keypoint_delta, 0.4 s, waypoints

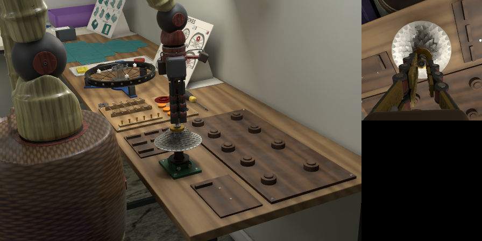R -38 517 1298, 0 100 -1, -13 0 99, 14. Camera 1487, -2 38 92, 100 6 0

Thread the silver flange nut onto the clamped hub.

R500506500500499508502499494
